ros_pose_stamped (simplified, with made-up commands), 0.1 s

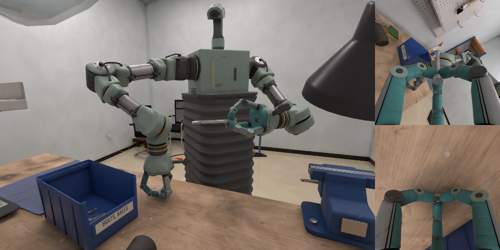R 375 -402 7, 0 1 -100, 71 -71 -1, 12, tips 0 -14 132, 12 7 132, -12 7 132. L 478 -218 254, -9 -100 3, 0 3 100, 4, tips 0 11 132, 9 -5 132, -8 -5 132. Camera 933 -500 354, -92 33 -20, 34 94 -3
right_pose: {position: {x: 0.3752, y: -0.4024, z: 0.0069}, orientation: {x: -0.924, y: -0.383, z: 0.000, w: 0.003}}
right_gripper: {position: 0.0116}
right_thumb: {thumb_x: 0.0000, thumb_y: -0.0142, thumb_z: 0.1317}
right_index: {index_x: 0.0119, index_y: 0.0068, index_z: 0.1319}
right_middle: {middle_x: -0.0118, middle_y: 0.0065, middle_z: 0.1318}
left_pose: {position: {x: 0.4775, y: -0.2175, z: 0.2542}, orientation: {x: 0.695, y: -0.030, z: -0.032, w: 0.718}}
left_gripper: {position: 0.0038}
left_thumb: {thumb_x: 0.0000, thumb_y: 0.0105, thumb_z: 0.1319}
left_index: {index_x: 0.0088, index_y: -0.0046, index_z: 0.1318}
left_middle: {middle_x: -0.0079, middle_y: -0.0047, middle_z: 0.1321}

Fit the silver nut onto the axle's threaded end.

right_pose: {position: {x: 0.3753, y: -0.4026, z: 0.0532}, orientation: {x: -0.931, y: -0.362, z: -0.018, w: 0.040}}
right_gripper: {position: 0.0000}
right_thumb: {thumb_x: 0.0000, thumb_y: -0.0081, thumb_z: 0.1277}
right_index: {index_x: 0.0029, index_y: 0.0010, index_z: 0.1256}
right_middle: {middle_x: -0.0028, middle_y: 0.0016, middle_z: 0.1249}
left_pose: {position: {x: 0.4774, y: -0.2174, z: 0.2545}, orientation: {x: 0.694, y: -0.030, z: -0.032, w: 0.718}}
left_gripper: {position: 0.0058}
left_thumb: {thumb_x: 0.0000, thumb_y: -0.0053, thumb_z: 0.1193}
left_index: {index_x: -0.0115, index_y: 0.0075, index_z: 0.1120}
left_middle: {middle_x: 0.0127, middle_y: 0.0080, middle_z: 0.1117}
